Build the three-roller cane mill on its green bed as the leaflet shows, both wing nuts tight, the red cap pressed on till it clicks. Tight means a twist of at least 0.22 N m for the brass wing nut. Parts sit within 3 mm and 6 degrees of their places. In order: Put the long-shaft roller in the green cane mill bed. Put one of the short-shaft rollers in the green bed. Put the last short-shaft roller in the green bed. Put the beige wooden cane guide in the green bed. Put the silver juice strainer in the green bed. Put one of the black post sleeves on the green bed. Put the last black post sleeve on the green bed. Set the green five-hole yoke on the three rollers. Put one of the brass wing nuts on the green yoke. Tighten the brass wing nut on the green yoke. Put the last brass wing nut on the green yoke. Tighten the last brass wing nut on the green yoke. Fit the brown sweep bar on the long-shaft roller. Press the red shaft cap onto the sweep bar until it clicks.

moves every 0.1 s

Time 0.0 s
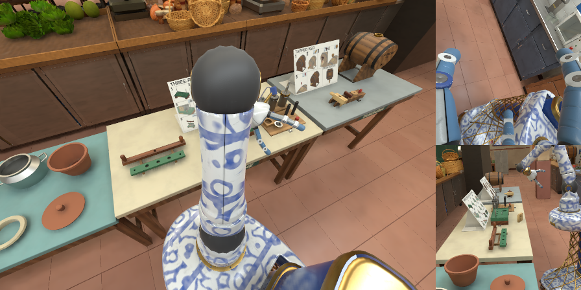C551 R558610353582548469472485405142t500418647i571541647m429541647e507535304 E452551

hold
E510499
E534498
E568496
E599494
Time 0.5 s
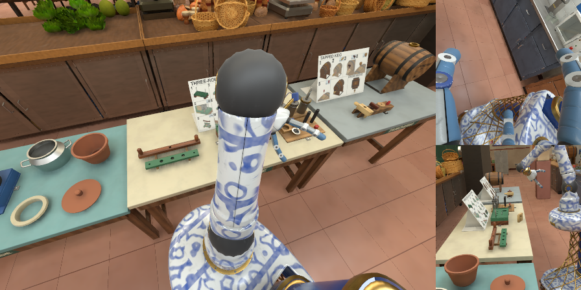C550 R578611342575548456457485411142t500418647i571541647m429541647e519535302 E461550

E619492
E622492
E607493
E576495
hold
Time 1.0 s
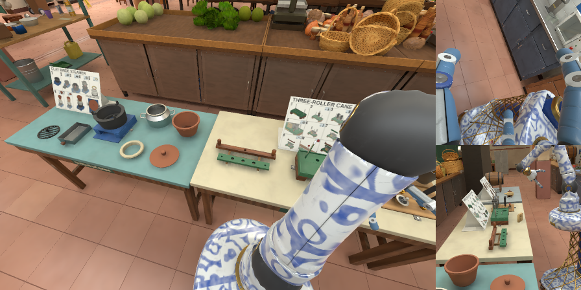C548 R624611289543548424418485445142t500418647i571541647m429541647e553536285 E491548

hold
hold
hold
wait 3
B501498498
B502492493
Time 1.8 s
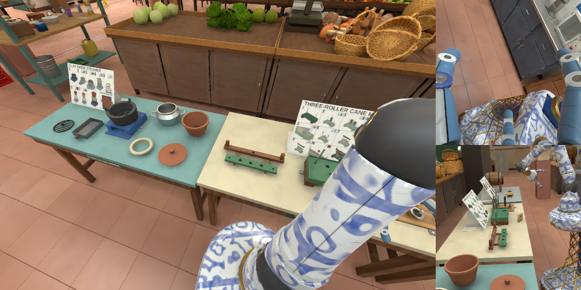C548 R628611281538548421415486450142t500418647i571541647m429541647e557536282 E495548

B504482486
B506472478
B508464471
B510457464
B511450459
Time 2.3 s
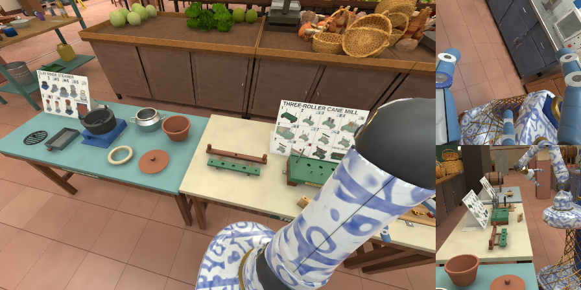C548 R628611281538548421415486450142t500418647i571541647m429541647e557536282 E495548

B512444455
B513439451
B513437449
B513436448
B513436449
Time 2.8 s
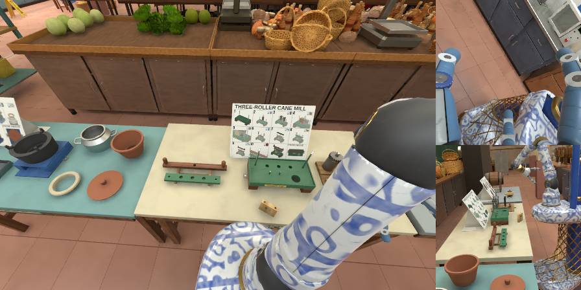C548 R628611281538548421415485450142t500418647i571541647m429541647e556536281 E495548

B513439451
B512443454
B511448457
B510454463
B509462469
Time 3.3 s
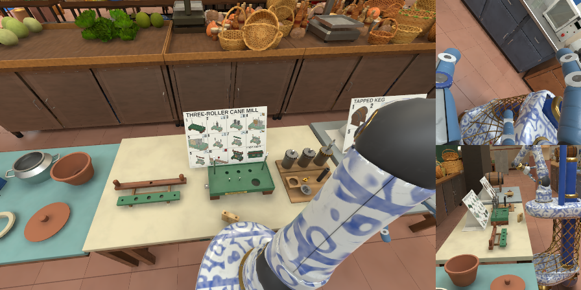C548 R627612281538548421415485450142t500418647i571541647m429541647e556536281 E495548

B507470476
B505479483
B503489492
hold
hold
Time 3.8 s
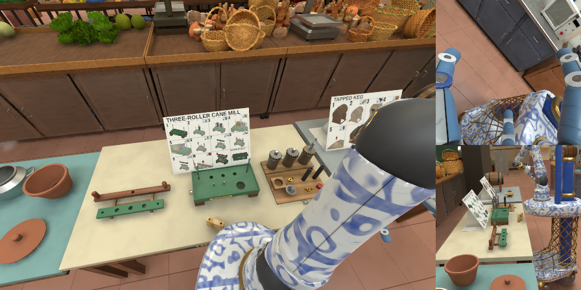C548 R627611281538548421415485450142t500418647i571541647m429541647e556536281 E495548

hold
hold
hold
hold
R500503500
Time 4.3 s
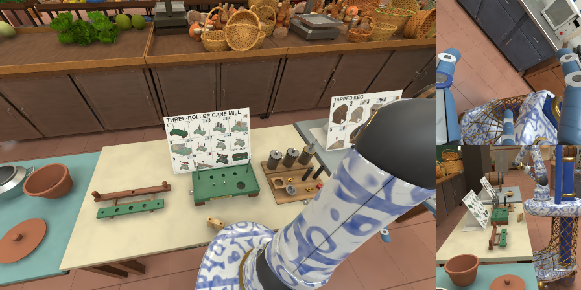C548 R627611281538548421415485450142t500418647i571541647m429541647e556536281 E495548

R500509500e500509500
R500517500e500518500
R500524500e501523501
R500526500e502522502
R500523500e501521501
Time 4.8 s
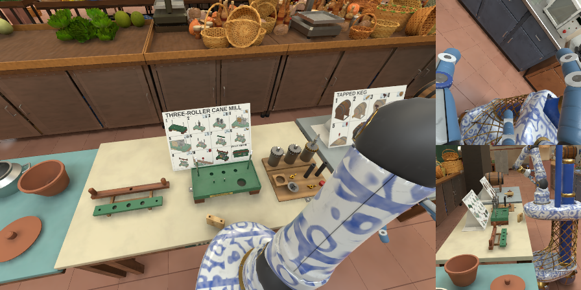C548 R628613281538548421415485450142t500418647i571541647m429541647e557536282 E495548

R500520500e500520500
R500517500e499520499
R500512500e497519497
hold
hold
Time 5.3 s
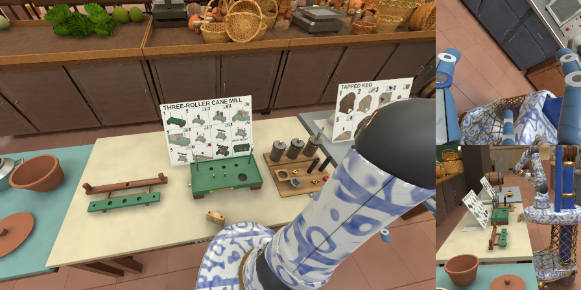C548 R627611281538548421415485450142t500418647i571541647m429541647e556536281 E495548

hold
hold
hold
R500501501501500500500
R500504509506502499500
R500510525516506496500
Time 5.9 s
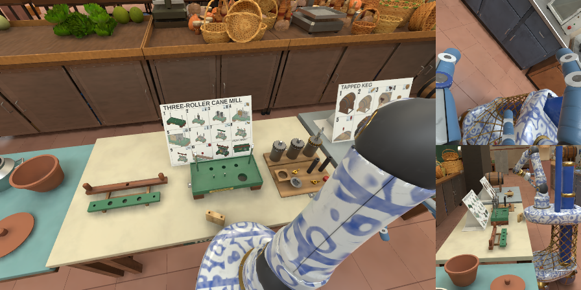C548 R627612282538549422414486450142t500418647i571541647m429541647e556536282 E495548

R499516547529512493500
R498518571541517492500
R497513594550522492500
R496501611555525494500
R494486619556526497500
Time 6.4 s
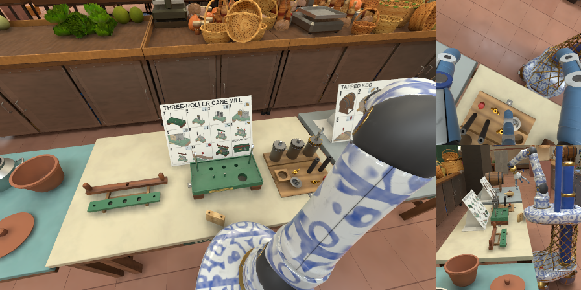C548 R625620324527590466404524488142t500418647i571541647m429541647e559538286 E495548

R492472614552525501500e501503510
R492464597545521504500e499502508
R493466572535515505500
R496477542522508503500
R498489517510503501500
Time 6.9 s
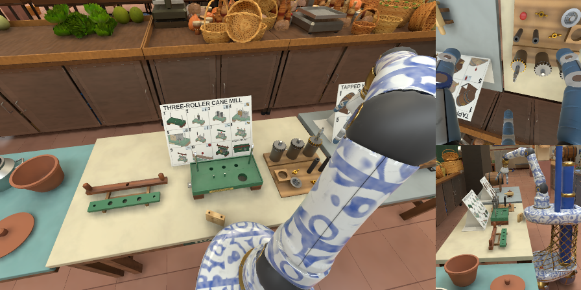C548 R621605370520595523407511535142t500418647i571541647m429541647e560539290 E495548

hold
R500499500
hold
R501502501t500503500i498499500m502499500
R500509507499500502500t500508500i493496500m507496500
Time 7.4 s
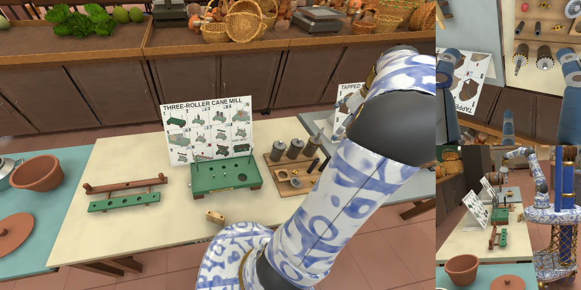C548 R621604371520594526407510536142t500418647i571541647m429541647e560539290 E495548

R500518515498500503500t500512500i490494500m510494500
R499529524498500503500t500510500i490494500m510494500
R498537528498500502500t500508500i491495500m509495500
R499541530496500503500t500506500i491495500m509495500
R499542530494500505500t500505500i491495500m509495500
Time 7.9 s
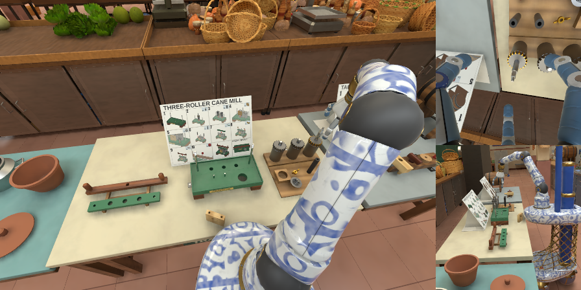C548 R621620383515597521407507535113t500434647i555532647m445532647e567548303 E495548

R499542530490500508500t500506500i491495500m509495500
R500540527486500510500t500507500i491495500m510494500
R500535519488500509500t500508500i490494500m510494500
R499527509492500506500t500508500i491495500m509495500
R499513502t500508500i496498500m504498500
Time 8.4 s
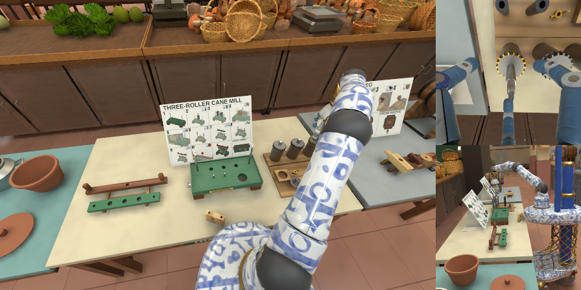C548 R620639393501600502406500535087t500444647i543525647m458524647e577572323 E495548

Rt500508500i497498500m503498500
Rt500508500
Rt500505499i489493498m511494498
Rt500501500i499500500m501500500
Rt500501500m498501500
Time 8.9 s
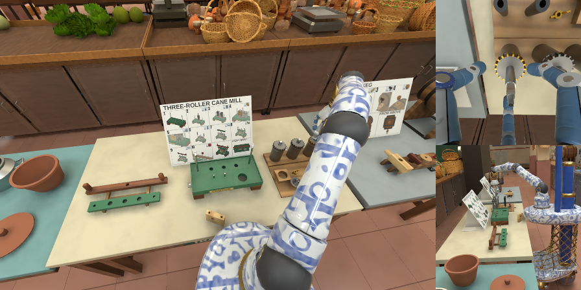C548 R620641394500600501406499535067t500455647i535520646m466520646e578573324 E495548

R501500500
R501499501
hold
R500500500
hold
hold
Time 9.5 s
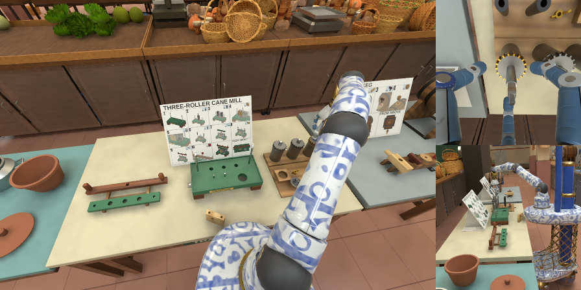C548 R620641394500600501406499535073t500455647i538522647m462522647e578573324 E495548

R497509499t500505500i495497500m504498500
R495519499
R496524499t500505500m504498500
R498523499t500505500i495497500m504497500
R499514499t500506500i495497500m504497500
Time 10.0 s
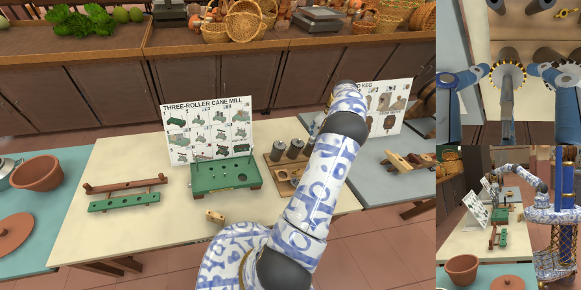C548 R619650394500600501406499535061t500461647i533519647m466520647e577573324 E495548

Rt500506500i495497500m504497500
Rt500503500i495497500m505498500
Rt500500499i495497500m505498500
Ri499499499m505498500
Rt500508498i492495497m507496498
Rt500522493i476486489m522487490
Rt500533487i464479478m535480479
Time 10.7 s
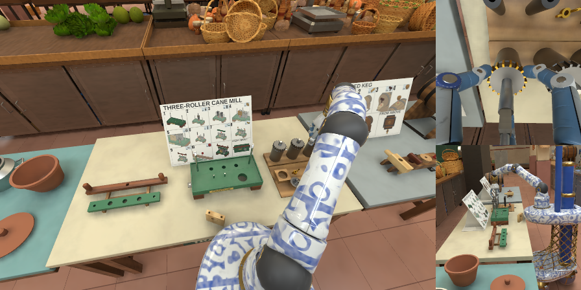C548 R618651394500600501406499535048t500466646i527516647m473516646e577573324 E495548

Rt500535483i460477473m538478474
Ri461477473
Rt500534484m537477475
hold
Rt500533484
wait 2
R500490501
R500479501
R499465500500500499500
R496452500
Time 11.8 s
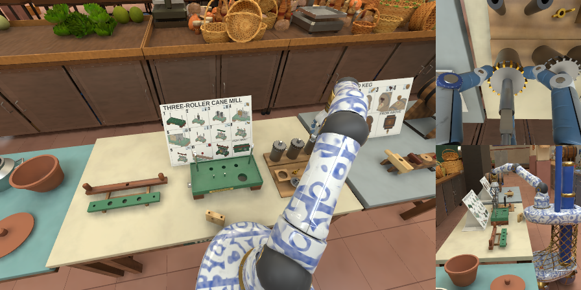C548 R618644394500600500406500535047t500467646i526516646m473516646e577572324 E495548

R490445502
R482445504
R470451506
R461459507
R452471508
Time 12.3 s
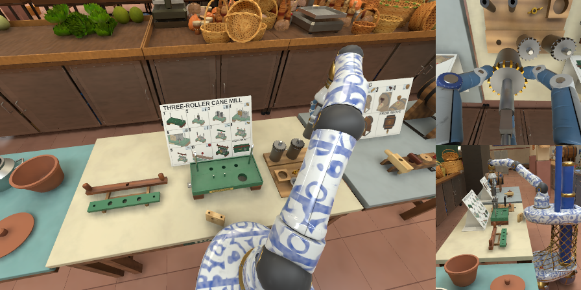C548 R609621396500600500406500535047t500467646i526516646m473516646e570567323 E495548

R448482509
R445492510
R445498509i462475473
R444501505
R444501501
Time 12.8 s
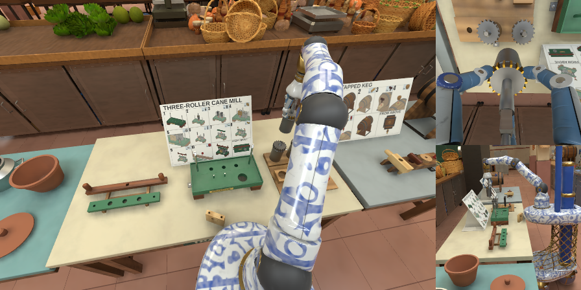C548 R578617401501600500406501535047t500467646i526516646m473516646e556559322 E495548

R444501496
R445501491
R446500484
R448500479500500501500
R450500474m537476474
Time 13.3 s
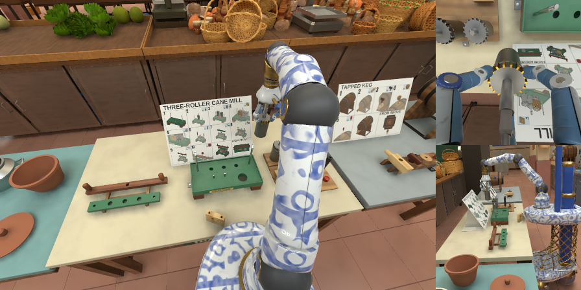C548 R549619395501600500406501535047t500467646i526516646m473516646e544549314 E495548

R452501471
R455500467
R457500464
R458502463500500501500
R458505463
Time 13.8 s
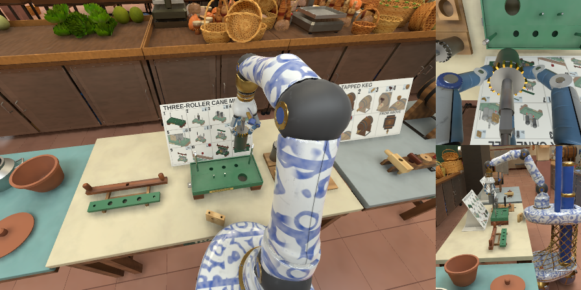C548 R524622377500600500406500535047t500467646i526516646m473516646e537540299 E495548

R461511465
R465518470
R477522480
R490521490
R498512497
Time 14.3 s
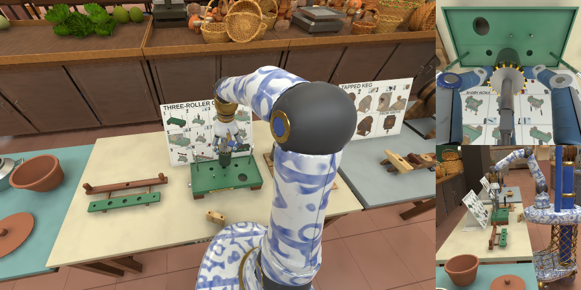C548 R510632364500600500406500535047t500467646i526516646m473516646e533538293 E495548

hold
hold
hold
R500501499500499500500i463475473
R499506498
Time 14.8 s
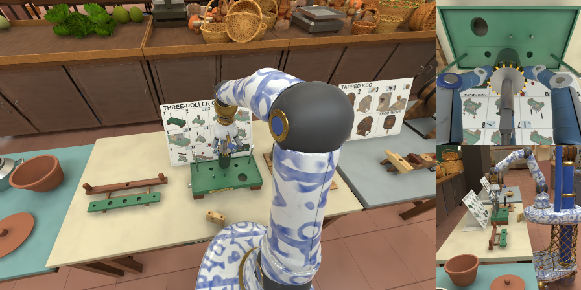C548 R509634364500600500406500535047t500467646i526516646m473516646e533538294 E495548

R499508498
R500507499
R500506499
R500506499
R500503500
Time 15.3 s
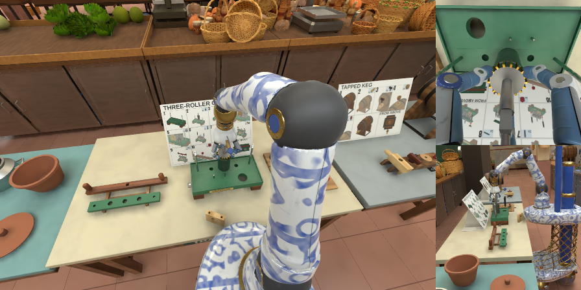C548 R509639364500600500406500534047t500467646i526516646m473516646e533539296 E495548

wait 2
R500499499t500526490i470480482m529480483
Rt500509497i489492496m511493496
Rt500499500i501500500m500500501
Rt500499500m499501500
Rt500499500i501501500m499501500
Rt500498500i501501500m499501499
Rt500495500i506503500m496502500
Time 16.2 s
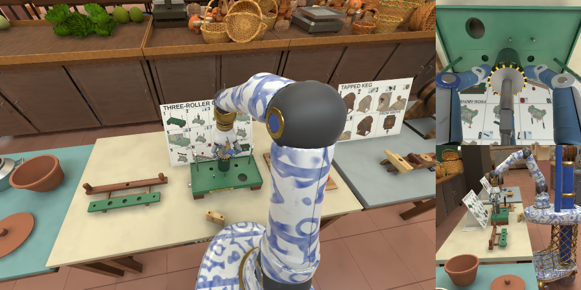C548 R509640364500600500406500534054t500463646i529518647m470518647e533539296 E495548

R500500500t500491500i510505500m492504500
Rt500494500i508504500
Rt500498500m496502500
hold
Ri501500500
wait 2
R500488500t500498500i501501500m498501500
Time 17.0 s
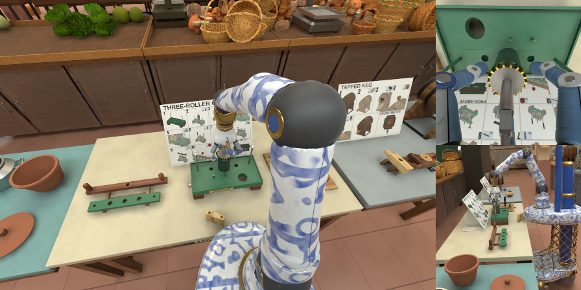C548 R509640364500600500406500534070t500457646i537522647m463521647e533539296 E495548

R501475500
R503462499504501501500
R507455498509502503500i501500500
R517454496513503503500
R528461495514504503500
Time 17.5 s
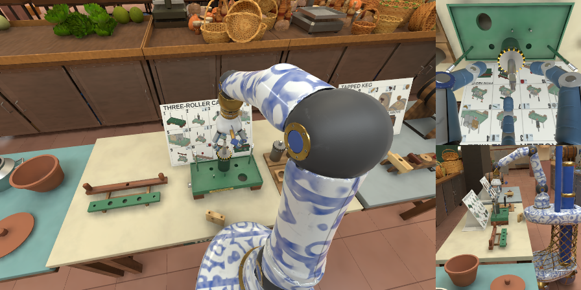C548 R513621364497599512407493536073t500455646i538522647m461522647e536534281 E495548

R539479495512504502500
R547497495510504500500
R549511497506505498500
R548516500502505497500
R547519506500505497500
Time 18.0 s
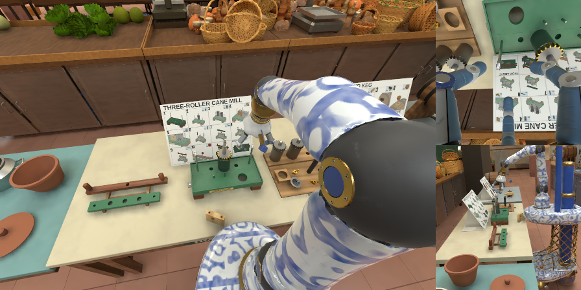C548 R536619363499596527410487542073t500455646i538522647m461522647e539532269 E495548

R546519511500505497500
R545519517498505497500
R543519523496505498500
R540519529491504499500
R538519533488504501500
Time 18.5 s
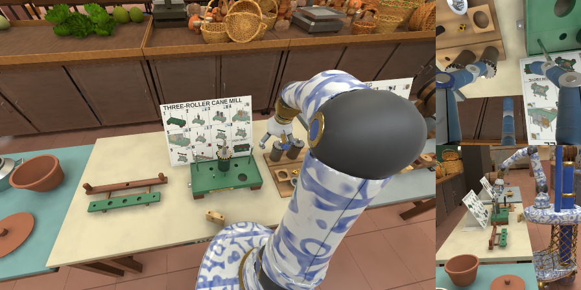C548 R558629371503597522413491549073t500455646i538522647m461522647e543536287 E495548

R536520534487504502500
R533521530488504502500
R522522520491502501500
R512520511495501501500
R504512504
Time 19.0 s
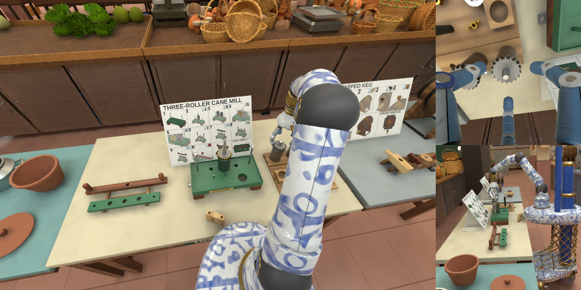C548 R573641385500600500416500555073t500455646i538522647m461522647e551549312 E495548

R501504501
hold
hold
R500508502t500503500i497499500m502499500
R500517504500501499500t500505500i496497500m504497500
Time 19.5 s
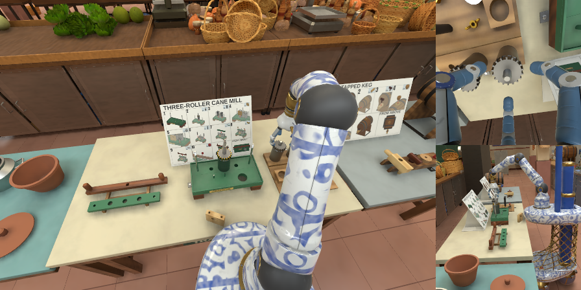C548 R574643386500600501416499555072t500456646i538522647m461522647e551550313 E495548

R500521503t500505500i496497500
R500519501t500505500i496497500m505497500
R500512500t500505500i495498500m505498500
Rt500505500i495498500m505498500
R500500500t500505500i495497500m505497500
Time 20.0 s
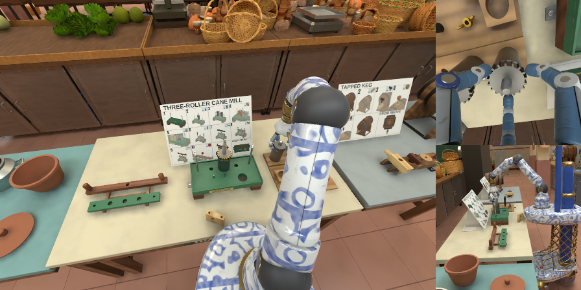C548 R574651386500600500417500556057t500463647i531518647m468518647e551552316 E495548

Rt500499500i495497500m505497500
Rt500499500i495497500m505497500
Ri499500500m505497500
Rt500509498i492495497m508495497
Rt500522493i476486489m523487489
Rt500533486i463479477m536480477
Rt500534484i461477474m538478474
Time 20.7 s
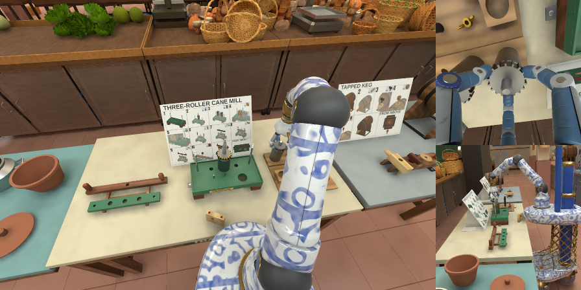C548 R574651386500600500417500556047t500466646i526516646m474515646e551552316 E495548

hold
R500499500
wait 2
R500490500
R500479500
R500466500500500500500
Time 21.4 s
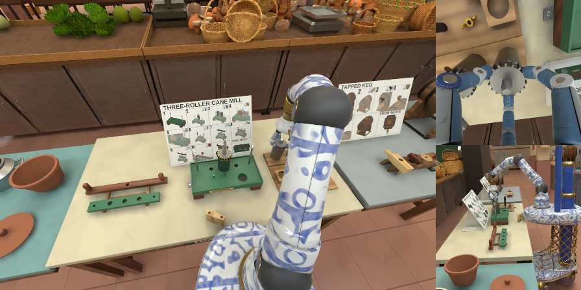C548 R574646386500600500417500556047t500466646i526516646m474516646e551551315 E495548

R499454500
R497445500
R496442500
R494442500
R492442501
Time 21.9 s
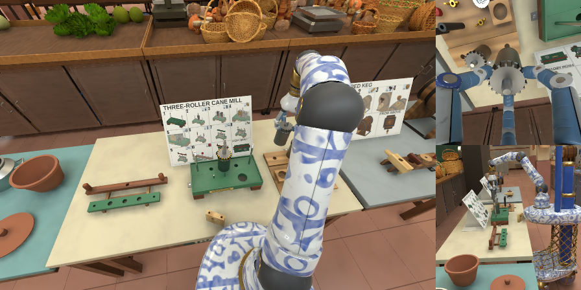C548 R572618386500600500417500555047t500466646i526516646m474516646e549546308 E495548

R487442501
R483443501
R478447501
R472451502
R463458503
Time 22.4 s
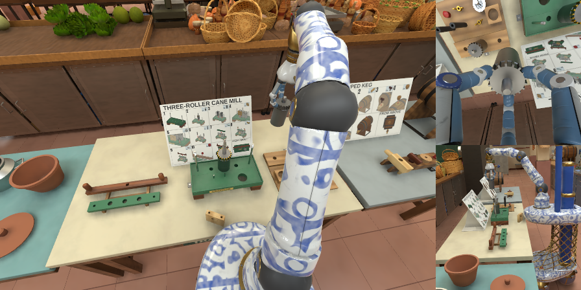C548 R562593387500600500417500555047t500466646i526516646m474516646e546545308 E495548

R455467503
R449478501500500501500t500532485i463476474m537477474
R446486498
R445491493
R445494488
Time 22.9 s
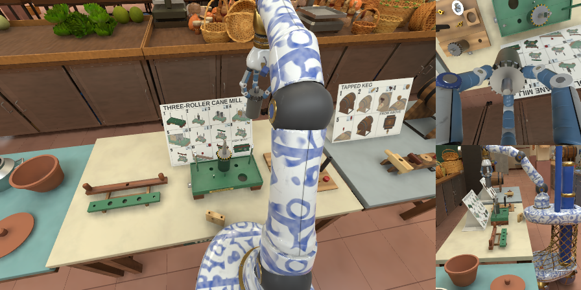C548 R533583385500600500417500555047t500466646i527516646m474515646e538545308 E495548

R447498482
R449501478
R453505473
R455510470
R460518471500500501500
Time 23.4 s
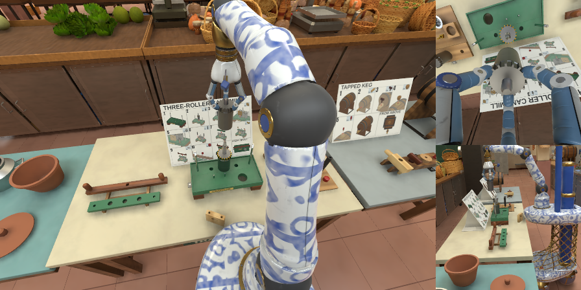C548 R507588373500600500417500555047t500466646i527516646m474515646e531540297 E495548

R465528474
R472537479
R479543483
R485548488
R490550491
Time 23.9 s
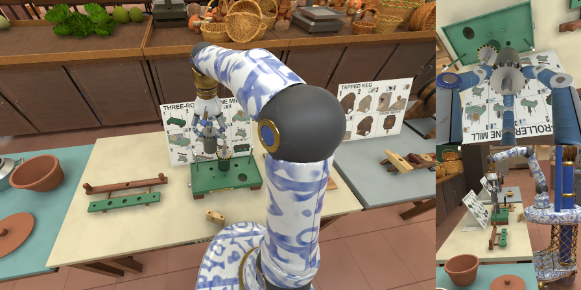C548 R494612363500600500417500556047t500466646i527516646m474515646e529537290 E495548

R494550494e493503505
R497548496e492504508
R498538498
R500527499
R501512500
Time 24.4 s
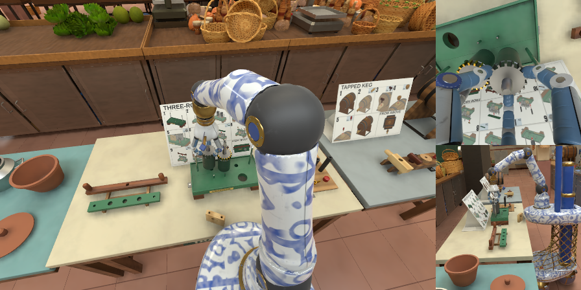C548 R493634362500600500417500556047t500466646i527516646m474515646e526539294 E495548

hold
R500496500
hold
R500498500
R504501499
R506504499
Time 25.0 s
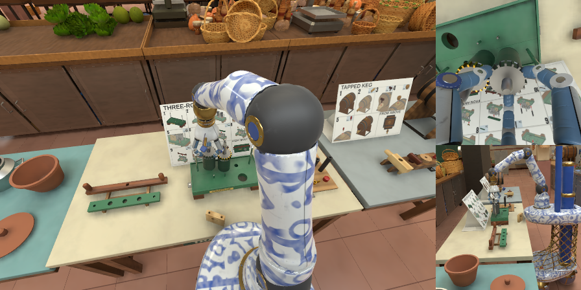C548 R493635362500600500417500556047t500466646i527515646m474515646e526539294 E495548

R505506499
R503507499
R501508499
R500507499
R500503499
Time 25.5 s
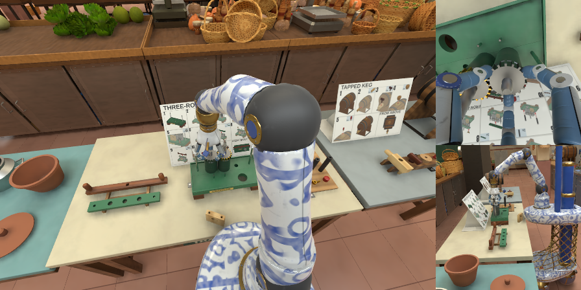C548 R495640362500600500417500556047t500466646i527515646m474515646e525540296 E495548

hold
hold
R500500500t500517494i479486490m520486490
Rt500501500i499500500m501500500
Rt500499500i501500500m499500500
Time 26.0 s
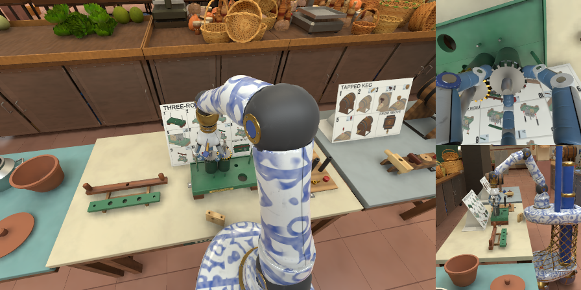C548 R495640362500600500417500556051t500464646i528517647m472517647e525540296 E495548

Rt500499500i501501500m499501500
Rt500499500i501500500m499500500
Rt500498500i502501500m499501500
Rt500491500i509505500m491505500
Rt500491500m489506499
Rt500495501m493504500
Rt500501500i502501500m497501500
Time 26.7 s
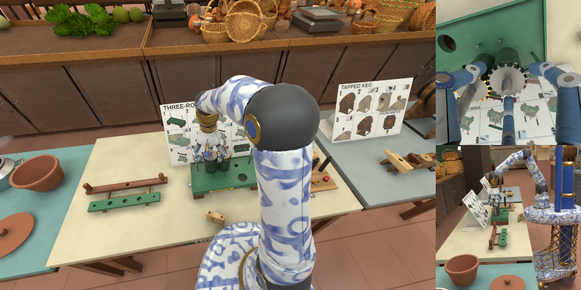C548 R495640362500600500417500556070t500456646i536521647m463522646e525540296 E495548

Rt500502500
hold
hold
R500487500t500499500i501501500m499500500
R501474500501499500500
R508462499505498501500
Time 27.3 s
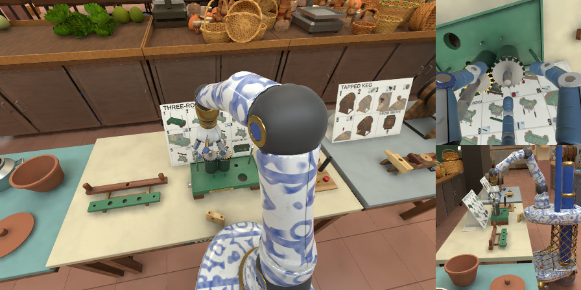C548 R495633362499600501416499555072t500456646i538522647m462522647e526539294 E495548

R518458499509496503500t500499500i501500500
R533466497512495504500
R545480497514495503500
R551493497513495500500
R553501498510494497500
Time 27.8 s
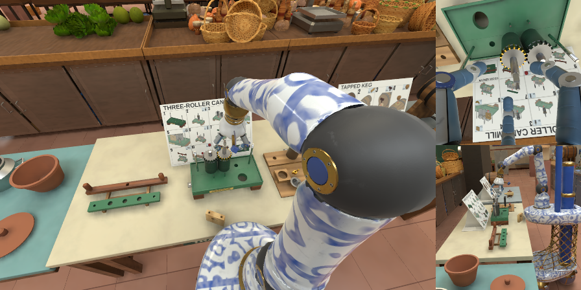C548 R513621362494597522413484546073t500456646i538522647m461522647e536533273 E495548

R553506500505494495500
R553508501502495494500
R552510503500495494500
R552510506500494494500
R551510510500494493500
